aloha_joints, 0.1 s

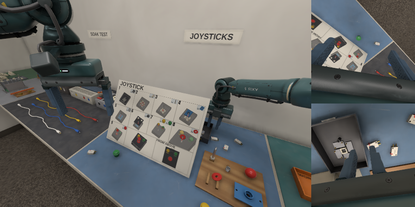R joints 106 33 -124 65 -66 74 55, 581 -282 72, -1 0 -100, -51 -86 0, 26. L joints 132 44 -102 107 -56 99 -117, 378 175 299, 0 0 -100, 0 100 0, 110. Torso joints 343. Base. Camera 119 0 473, 86 0 -51, 0 -100 0
[2.303, 0.765, -1.772, 1.871, -0.980, 1.720, -2.044, 1.00, 1.846, 0.580, -2.172, 1.135, -1.150, 1.286, 0.956, 0.24, 0.343, 0.000, 0.000, 0.000]

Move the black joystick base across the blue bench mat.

[2.303, 0.765, -1.772, 1.870, -0.980, 1.720, -2.045, 1.00, 1.830, 0.571, -2.176, 1.126, -1.158, 1.275, 0.959, 0.24, 0.343, 0.000, 0.000, 0.000]
